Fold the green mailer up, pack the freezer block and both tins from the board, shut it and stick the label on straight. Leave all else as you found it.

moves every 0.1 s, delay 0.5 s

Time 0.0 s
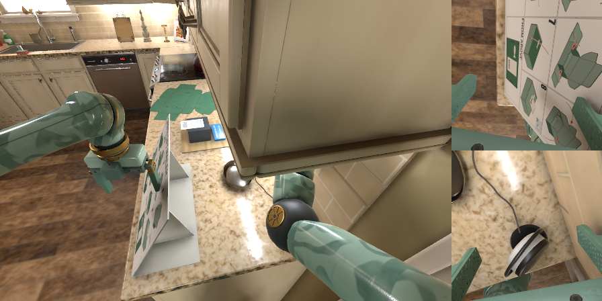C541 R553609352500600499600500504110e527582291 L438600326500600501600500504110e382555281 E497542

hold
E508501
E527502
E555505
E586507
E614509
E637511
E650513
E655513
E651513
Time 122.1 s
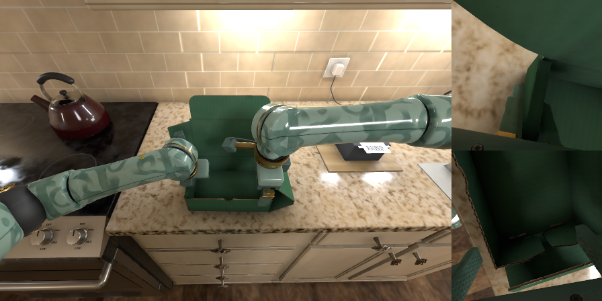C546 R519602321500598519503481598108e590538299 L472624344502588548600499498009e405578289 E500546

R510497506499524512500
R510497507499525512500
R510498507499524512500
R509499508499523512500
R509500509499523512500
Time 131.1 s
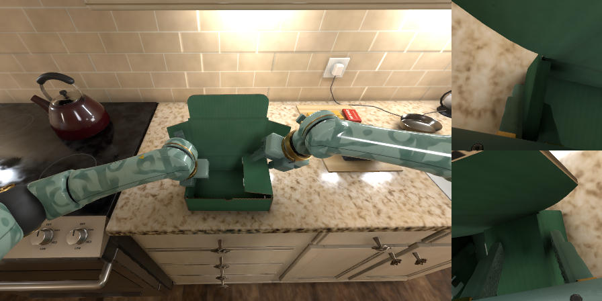C546 R523607340466586539592538497053e605552289 L472624344502588547600499498009e404578289 E500546

hold
hold
hold
hold
hold
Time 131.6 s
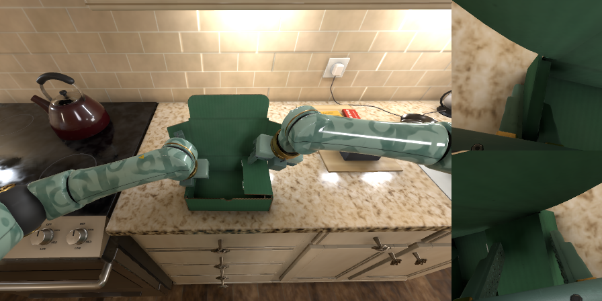C546 R522607340476589538596528497053e602551291 L472624344502588547600499498009e404578289 E500546

R498505501500499494500e491494507
R498509501500500487500
R498511502500500486500
R499512501500500488497
R500515501500500490500
R501516501499500492492
R502515501499500494500
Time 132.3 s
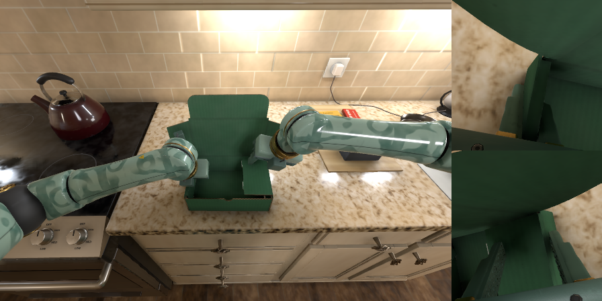C546 R522609340485591538598517497051e598549295 L471624344501588547600500499009e405578289 E500546

R502515501500500496493
R504514501500500496500
R503515501500500496490
R504510501501500497490
R502506500501500499490
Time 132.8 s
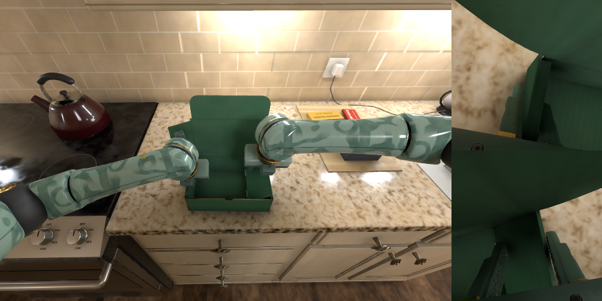C546 R523615340501593538600500497044e589549299 L471624344501588547600500499009e405578290 E500546

R504504500502500499490
R504503500502500500490
R503503500501500503490
R501502500501501505491
R501501501500501506492
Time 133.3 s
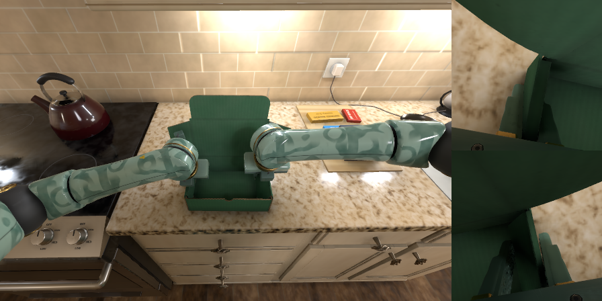C546 R526620340508592539600493497025e589551299 L471624344500588548600500499009e405578289 E500546

R500501501500500505493
R500501501501500501500
R500501501502500496500
R499501501501500496495
hold
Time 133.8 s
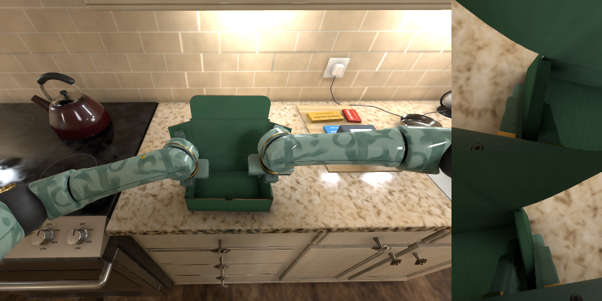C546 R527621340501591541600501497013e594553296 L472624344501588548600500498009e405578289 E500546

R499501501500500500504
hold
hold
hold
hold
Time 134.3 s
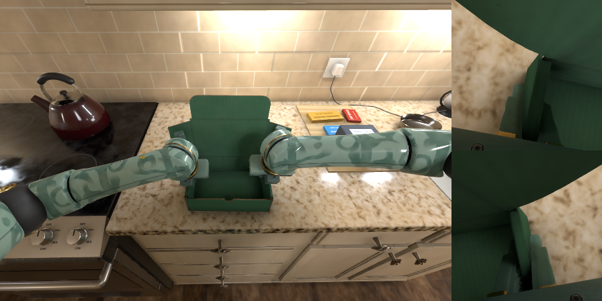C546 R527621340501591542600500497010e594553296 L471624344501588548600500498009e405578289 E500546

hold
hold
hold
R498501501500500500504
R498502501500500500507
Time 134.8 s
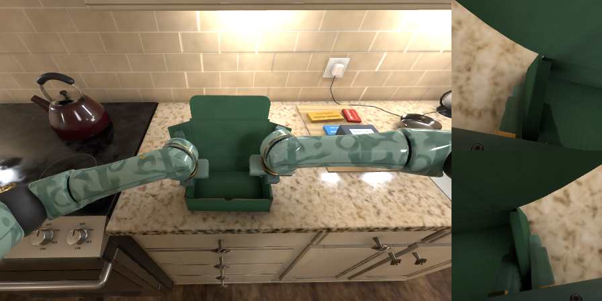C546 R527621340501591542600500497009e594553296 L471624344501588548600500498009e405578289 E500546

R499505501503500500500
R500509502506500500500
R500513502505500500500
R500515501502500500500
R500515501501500500500
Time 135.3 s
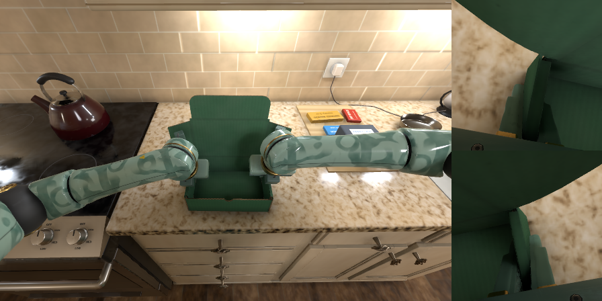C546 R527621340501591542600500497009e594553296 L471624344501588548600500499009e405578289 E500546

R500515501
R500517502501500500500
R500519502
R500518502
hold
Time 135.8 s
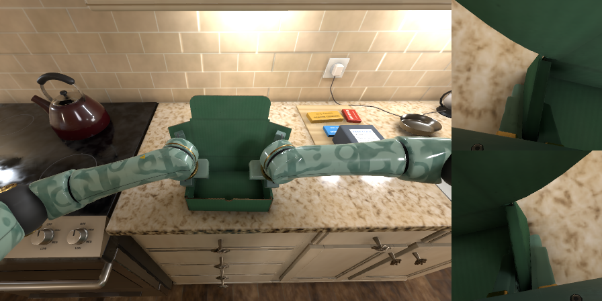C545 R528624340502587549600500497009e594556296 L472624344501588548600500499009e405578290 E500546

hold
hold
R500508503503500500490 L501503501504501500500
R500500503503500500522 L500497501505501500523
R500496503 L500494500
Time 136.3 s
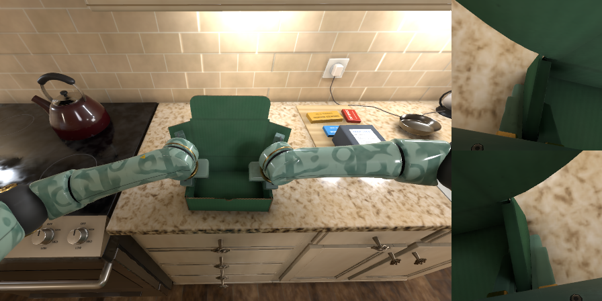C545 R527625340502588548600500497010e594557296 L472624344501588548600500499009e405578290 E500546

R500495502 L500494499
hold
R500496499501500500500 L500496499500501500500
R500483493495500500500e503484502 L500483492495501500500
R500469485489500500500e503472504 L499468484489500501500
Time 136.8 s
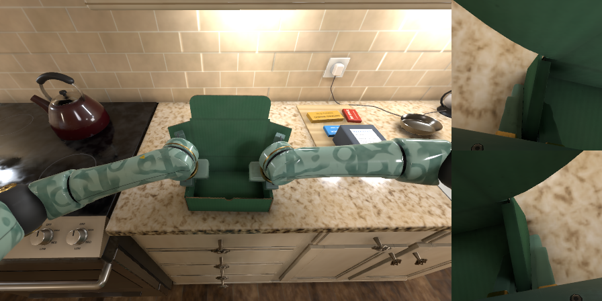C546 R527624339502588548600500497029e594556295 L472623343501587549600500498032e404578289 E500546

R501463481487500500500 L498462481486500501500
R503465482487499500504 L497464481486502501503
R513473485488495499500 L491471485488506502500
R525482488490490498505 L485480489490510502505
R535490491493486498500 L479487491492514503500
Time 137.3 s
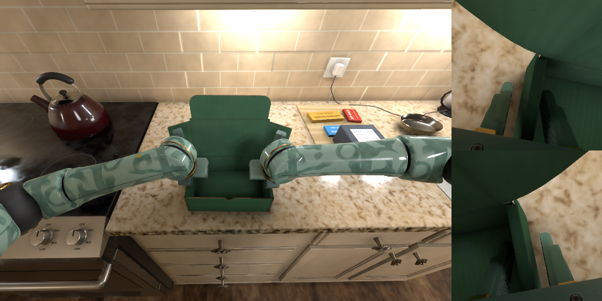C546 R527618338501590545600500497032e595550295 L471617341501589546600500497032e403573291 E500546

R541496492495484498505 L476490493493516503504
R543498492495483497500 L475491494493517503500
R543498493495484497505 L474492494493517503503
R543498493495484497500 L474492494494517503500
R544498493495483497505 L474492494494517503503
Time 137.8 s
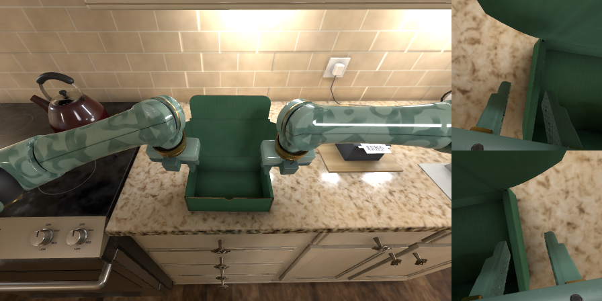C546 R535604330499597526600499508041e605541290 L466602333502597526599501486037e398562293 E500546

R544498494496483497500 L474492494494517503500
R544498494496484497505 L474492494494517503503
R544498493495483497500 L474492494494516503500
R543498493495483497505 L475493495494515503500
R543498493496484497500 L485496497496509502500
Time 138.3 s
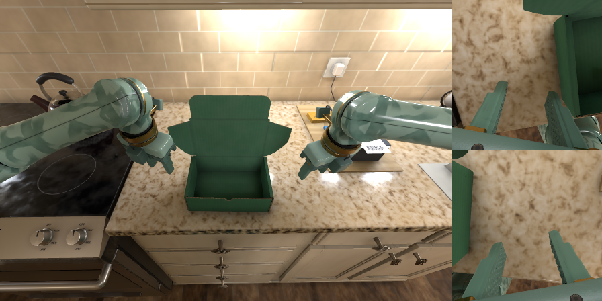C546 R559602326497599516592497539056e621541273 L452597329503599513589503454047e388558287 E500546

R544498494496484497504 L495499499499503501500
R544498494496483497500 L500500499
R541498494496484497500
R524498496497491498500
R507499498
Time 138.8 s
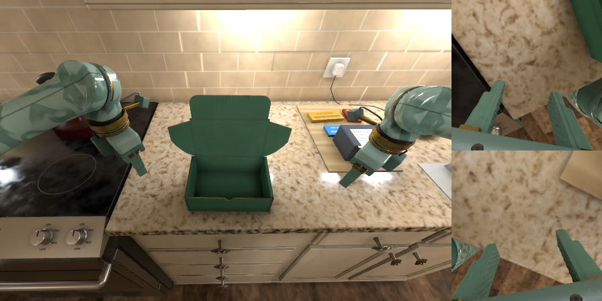C546 R584601322497600507574497567065e629541259 L438593327500600502571501429050e382554283 E500546

hold
hold
R500500500500500500500
hold
B500498502
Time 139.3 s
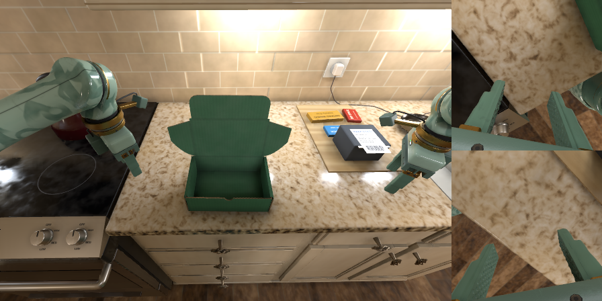C546 R602600319500600500555500583069e631541253 L438593326500600502570501429050e382554283 E500546

B500492509
B500484520
B500476529
B500469538
L501499500 B501463546
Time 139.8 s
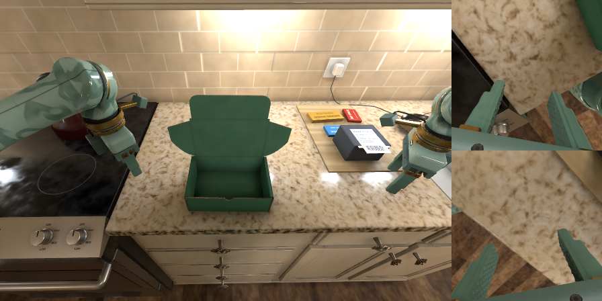C546 R602600319500600500555500583069e632541253 L438593326500600502570501429050e382554283 E500546

B501457553
B501453558
B501450561
B502449562
B502449562
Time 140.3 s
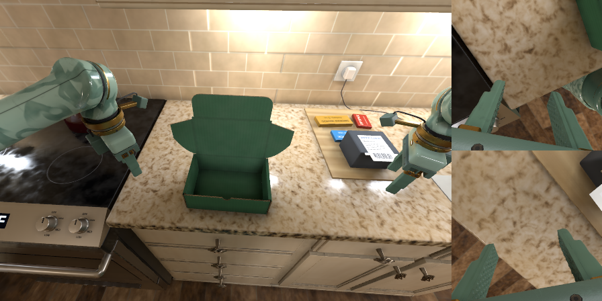C546 R602600319500600500556500583069e631541253 L438593327500600502570501429050e382554283 E500546

B501450561
B501454557
B501458551
B501463545
B500471536
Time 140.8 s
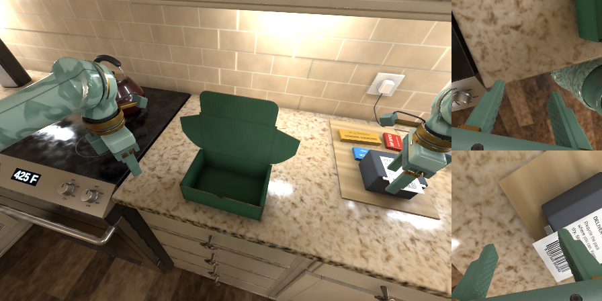C546 R602600319500600500556500583069e633541256 L438592327500600502570501429050e383554281 E500546

B500477528
B500485518
B500494507
hold
hold
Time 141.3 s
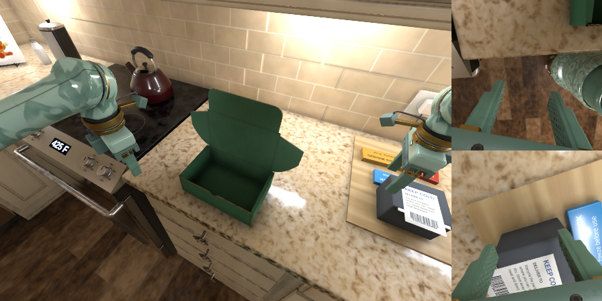C546 R602600319500600500556500583069e632541254 L438593327500600502570501429050e382554282 E500546

hold
hold
hold
hold
R517500499
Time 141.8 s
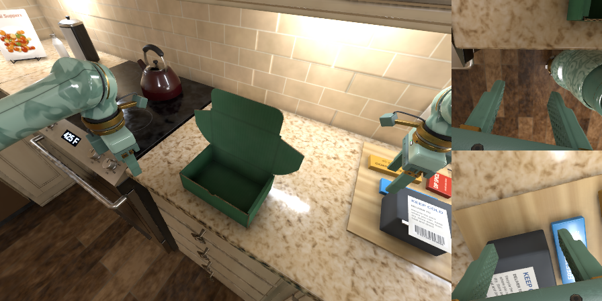C546 R602600319500600500555500583069e631541253 L438593327500600502570501429050e382554283 E500546

R534500498
R540500498
R540500498
R539500499
R539500499
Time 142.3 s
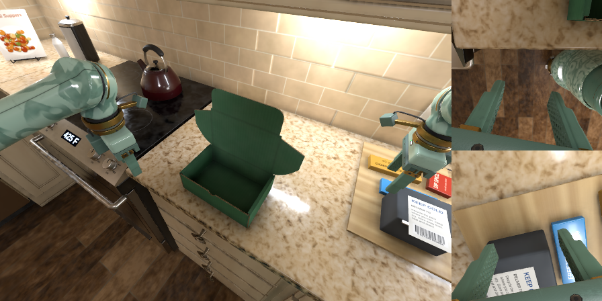C546 R603600319500600500555500583069e632541252 L438593327500600502570501429050e382554283 E500546

R539500498
R536500498
R523499499
R507499499500499499500
hold
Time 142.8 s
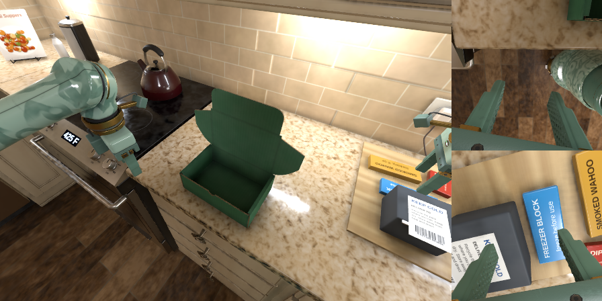C546 R625601318500600500555500583069e633541246 L438593327500600502570501429050e382554283 E500546

hold
hold
hold
R500499499
hold
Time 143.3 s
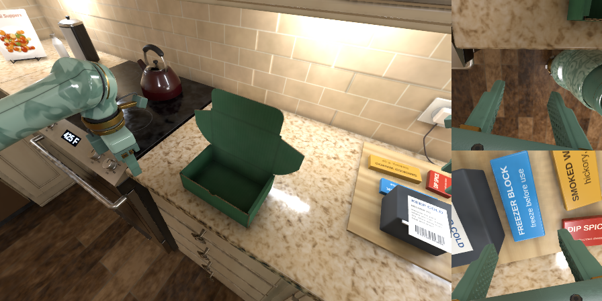C546 R637601318500600500555500584069e633541245 L438593327500600502570501429050e382554283 E500546

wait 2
R496507505496500503495
R493514510492500506500
R493519509494500504500
R495521505497500501500
R496522502
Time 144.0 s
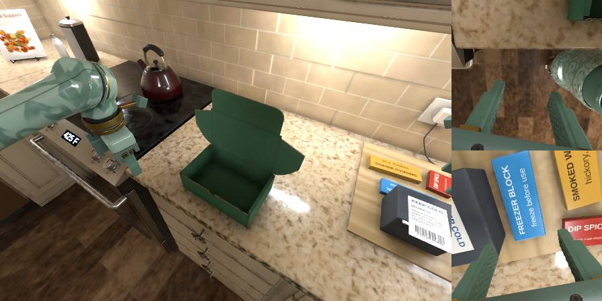C546 R637600317500600500555500584069e633541245 L438593327500600502570501429050e382554283 E500546

R496523502
R496523502
R496521502
R498513500
hold
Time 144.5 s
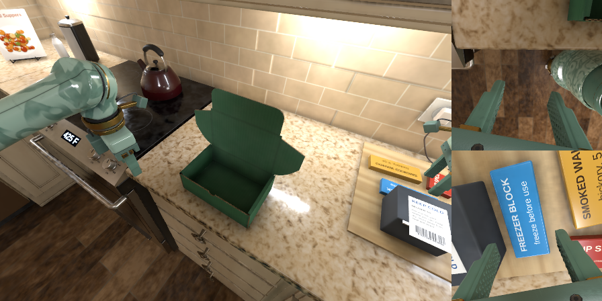C546 R634611321494599491554511583064e630544255 L438593327500600502570501429050e382554283 E500546

hold
hold
Re500496501
hold
Re500492502
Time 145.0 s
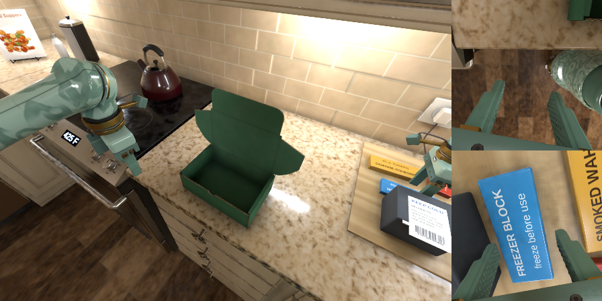C546 R633620322495599491554511583064e629547257 L438593327500600502570501429050e382554283 E500546

Re500489503
hold
Re499490504
hold
R500499500
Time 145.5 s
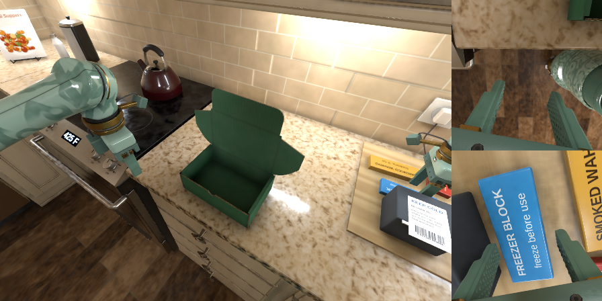C546 R633620322495599491555510583064e629545257 L438593327500600502570501429050e382554283 E500546

hold
hold
R495505500
R491510500500500501500
R493512499
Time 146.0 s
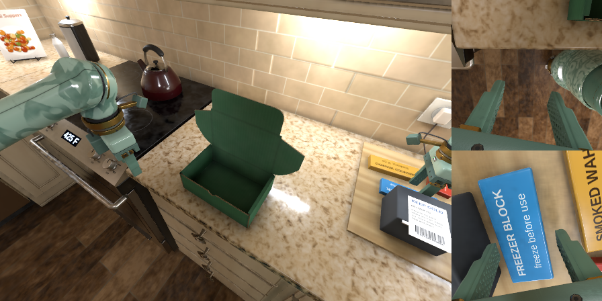C546 R633620322495599491554510583064e629541259 L438593327500600502570501429050e382554283 E500546

R498512499501500500500
R501508502504500498500
R502506503505500496484
R502505503504500498500
R502504502501499500500
hold
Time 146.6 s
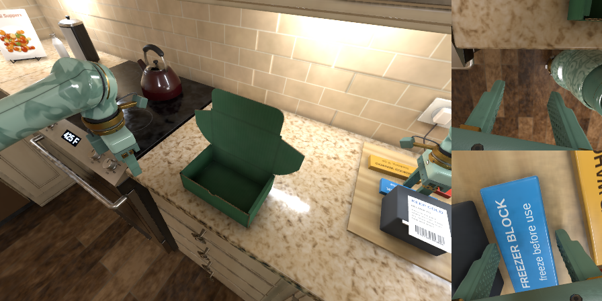C546 R630624322494599491554511583064e629543259 L438593327500600502570501429050e382554283 E500546

hold
hold
R501492500
R501480501500500500500
R501468501
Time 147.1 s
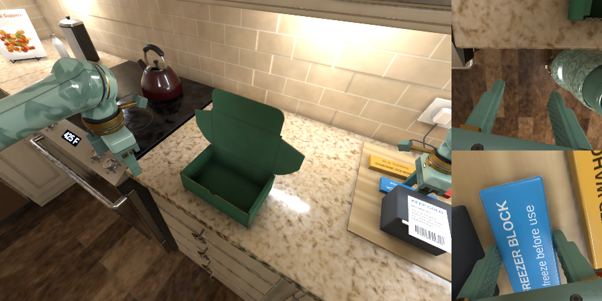C546 R631625323498600497554503584058e630543258 L438593327500600502570501429050e382554283 E500546

R500461500501500499500
R497460499502500499500
R493463497
R482472494501500499500
R470483490
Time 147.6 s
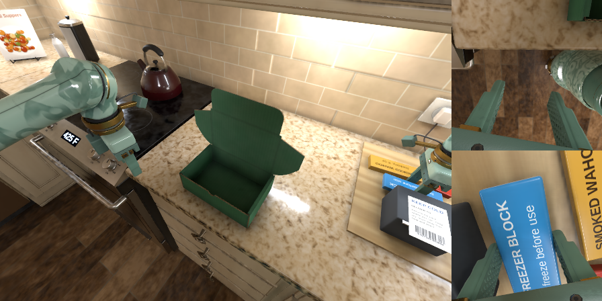C546 R631617323498600497554503584057e630541255 L438593327500600502570501429050e382554283 E500546

R459492486
R453497484
R452499484
R450499484e500495504
R450499484
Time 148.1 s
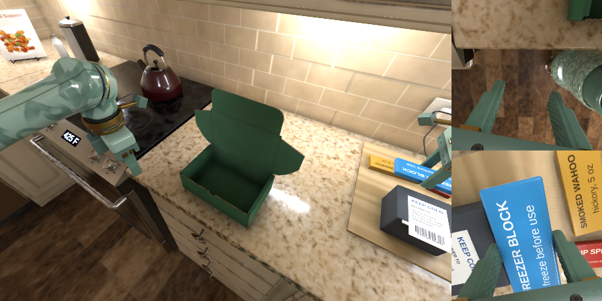C546 R621600320500600501554499584057e632537249 L438593327500600502570501429050e382554283 E500546

R451499484
R450499483
R450499483
R449500484
R450500485499501501500
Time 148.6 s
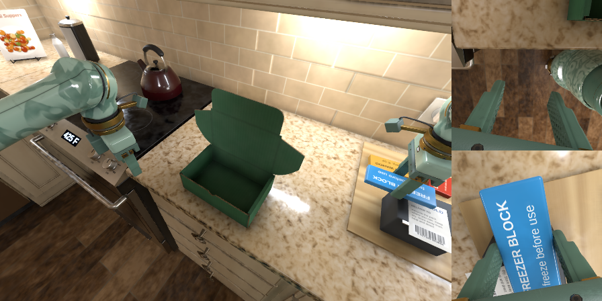C546 R597600313501600501554499584057e632536250 L438593327500600502570501429050e382554283 E500546

R450500485e484490532
R450500485
R451500486
R451500489500501501500
R452500496
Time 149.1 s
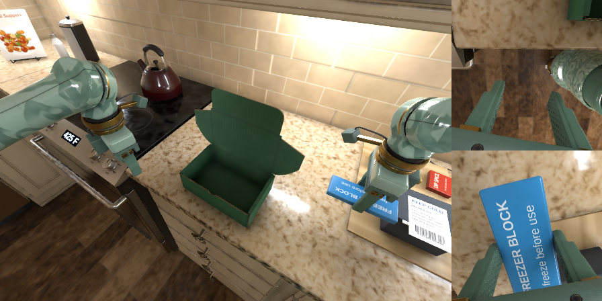C546 R570600304500600500555500584057e627534262 L438593327500600502570501429050e382554283 E500546

R453500505
R454500515
R455500522
R456500526
R457500527
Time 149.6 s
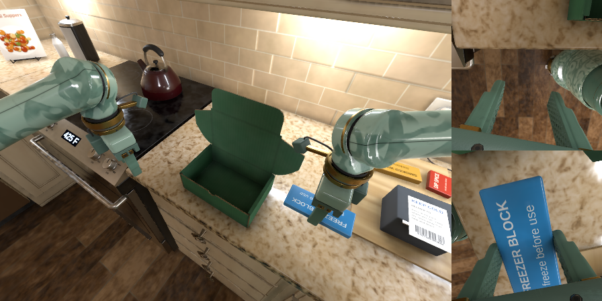C546 R543600299500600500556500583057e612528283 L438593327500600502570501429050e382554283 E500546

R457500528
R459500527
R464502525
R469504522
R472505521
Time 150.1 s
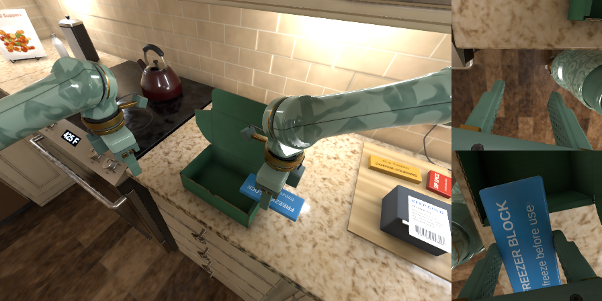C546 R519600311500600499556500583057e588528299 L438593327500600502570501429050e382554283 E500546

R474506519
R484503512
hold
hold
R500500499
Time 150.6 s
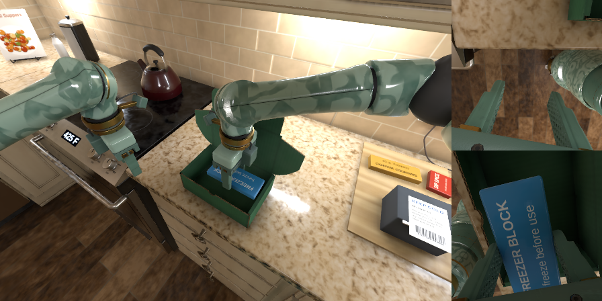C546 R498603326500600499556501583057e568531305 L438593327500600502570501429050e382554283 E500546

R500502500
R501511504500501500500
R503522507
R503529505
R501531502
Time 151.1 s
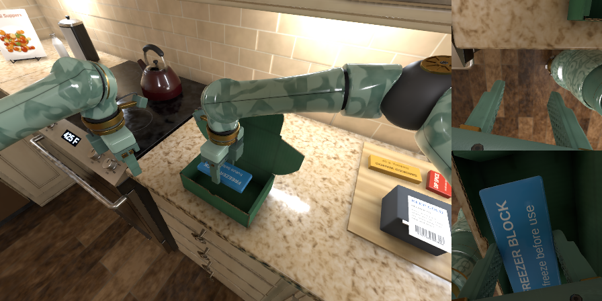C546 R496603328499600500556500583057e563533306 L438593327500600502570501429050e382554283 E500546

R500529500
R500526499
R501520499
R501514499500500500515
R500507500
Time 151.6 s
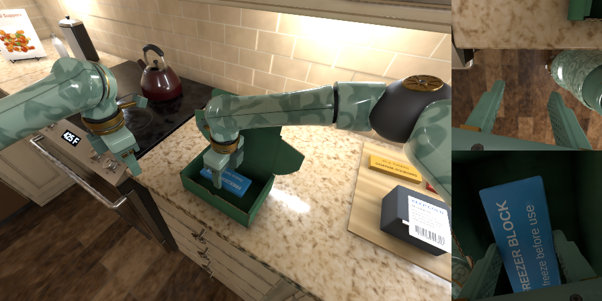C546 R497616330500600500557500582057e562541306 L438593326500600502570501429050e382554283 E500546

hold
hold
hold
hold
R500480499
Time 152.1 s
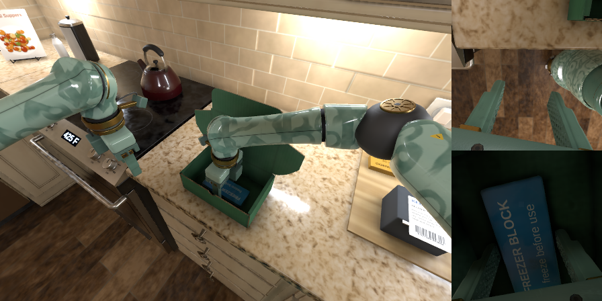C546 R497626330500600500557500582072e561548305 L438593327500600502570501429050e382554283 E500546

R500461498
R500456497
R502458496
R512468490
R524479482
R534488475
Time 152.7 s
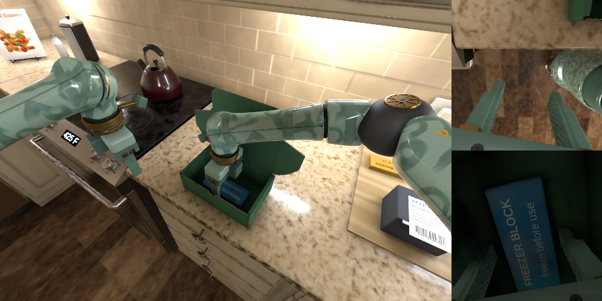C546 R497618330499600500557500582072e563542306 L438593326500600502570501429050e382554283 E500546

R541493470500500500503
R544496468
R544497468499500499500
R544497468
R544498470
